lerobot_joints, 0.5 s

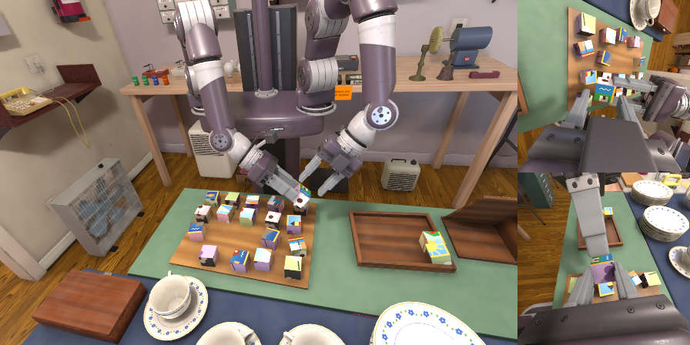R joints -29 16 54 91 113 43 7, 374 144 909, 12 79 -60, 98 0 20, 38. L joints 27 14 34 111 57 47 -80, 370 195 931, 16 -60 -78, -11 -80 59, 51. Torso joints 690. Base. Camera 894 202 1357, -78 -22 -59, -20 98 -9
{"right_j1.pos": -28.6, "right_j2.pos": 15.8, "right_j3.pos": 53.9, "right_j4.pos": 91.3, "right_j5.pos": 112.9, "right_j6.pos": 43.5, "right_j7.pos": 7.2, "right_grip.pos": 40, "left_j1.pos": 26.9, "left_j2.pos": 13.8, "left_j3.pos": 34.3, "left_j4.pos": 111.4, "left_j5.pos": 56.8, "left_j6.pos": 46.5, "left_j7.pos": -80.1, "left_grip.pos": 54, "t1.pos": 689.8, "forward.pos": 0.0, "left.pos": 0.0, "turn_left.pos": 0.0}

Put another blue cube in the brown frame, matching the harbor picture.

{"right_j1.pos": -28.7, "right_j2.pos": 15.8, "right_j3.pos": 54.0, "right_j4.pos": 91.3, "right_j5.pos": 113.0, "right_j6.pos": 43.5, "right_j7.pos": 7.1, "right_grip.pos": 0, "left_j1.pos": 24.1, "left_j2.pos": 15.4, "left_j3.pos": 36.7, "left_j4.pos": 110.1, "left_j5.pos": 61.2, "left_j6.pos": 44.4, "left_j7.pos": -82.8, "left_grip.pos": 54, "t1.pos": 689.8, "forward.pos": 0.0, "left.pos": -0.1, "turn_left.pos": 0.0}
